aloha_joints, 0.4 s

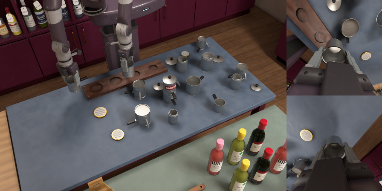R joints 47 40 26 106 2 7 2, 290 -432 972, 1 0 -100, -77 -63 -1, 61. L joints -51 49 19 92 0 20 96, 314 -130 974, 0 0 -100, 71 -71 0, 69. Torso joints 882. Base. Camera 1428 -516 1972, -63 26 -73, 43 90 -5
[-0.895, 0.848, 0.336, 1.605, -0.002, 0.348, 1.684, 0.74, 0.812, 0.704, 0.453, 1.850, 0.040, 0.128, 0.032, 0.64, 0.882, 0.000, 0.000, 0.000]

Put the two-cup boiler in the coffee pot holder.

[-0.887, 0.844, 0.338, 1.611, 0.008, 0.342, 1.666, 0.64, 0.803, 0.700, 0.453, 1.857, 0.018, 0.124, 0.063, 0.54, 0.882, -0.032, -0.044, -0.001]
